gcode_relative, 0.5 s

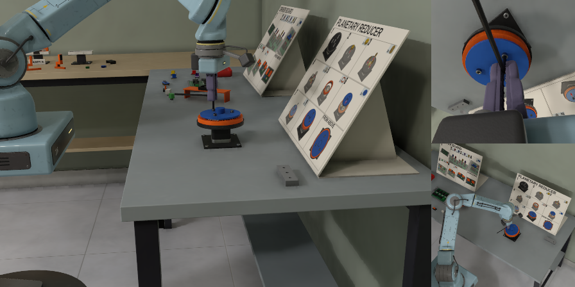R 557 -98 106, 0 0 -100, 40 92 1, 4. Camera 469 -1267 349, 8 95 -29, 100 -9 -2

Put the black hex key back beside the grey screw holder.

G91 G1 X0.5 Y-0.8 Z4.7 A0.1 B-0.1 C14.9 S0.0
